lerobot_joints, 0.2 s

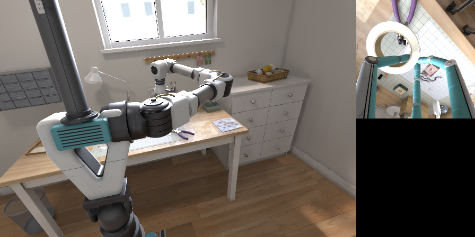R joints 100 61 -80 102 -92 95 116, 555 -273 176, 14 1 -99, -25 97 -2, 6, tips 0 -18 197, 3 5 197, -1 5 196. Torso joints 250. Base. Camera -425 -200 617, 88 -15 -45, -21 -98 -8
{"j1.pos": 99.8, "j2.pos": 61.1, "j3.pos": -80.0, "j4.pos": 102.2, "j5.pos": -91.7, "j6.pos": 95.1, "j7.pos": 116.4, "grip.pos": 4, "thumb_x.pos": 0.0, "thumb_y.pos": -17.6, "thumb_z.pos": 197.5, "index_x.pos": 3.1, "index_y.pos": 4.8, "index_z.pos": 196.8, "middle_x.pos": -1.3, "middle_y.pos": 5.1, "middle_z.pos": 195.9, "t1.pos": 249.9, "forward.pos": 0.0, "left.pos": 0.0, "turn_left.pos": 0.0}

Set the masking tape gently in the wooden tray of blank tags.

{"j1.pos": 99.8, "j2.pos": 61.1, "j3.pos": -80.0, "j4.pos": 102.2, "j5.pos": -91.7, "j6.pos": 95.1, "j7.pos": 116.4, "grip.pos": 28, "thumb_x.pos": 1.0, "thumb_y.pos": 29.4, "thumb_z.pos": 174.0, "index_x.pos": -20.8, "index_y.pos": -28.2, "index_z.pos": 175.5, "middle_x.pos": 10.1, "middle_y.pos": -27.7, "middle_z.pos": 182.7, "t1.pos": 249.9, "forward.pos": -1.8, "left.pos": 62.3, "turn_left.pos": 0.2}
